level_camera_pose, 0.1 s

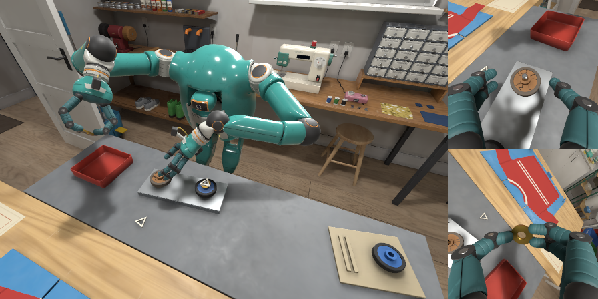R -356 327 450, -10 68 -72, -78 -51 -37, 23, tips 0 -24 130, 12 15 130, -12 17 130. L -194 508 525, -76 64 -16, -12 11 99, 88, tips 0 53 145, 12 -52 147, -12 -52 147. Base. Camera 617, 1 64 77, 100 -1 0
R411582363490568428422449463023t500500500i500500500m500500500 L452627381424564484488511599088t500500500i500500500m500500500 B500500500

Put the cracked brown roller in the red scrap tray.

R411582363490568428422449463008t500508496i500497498m500495498 L451628381424564484488511599087t500499500i500501500m500501500
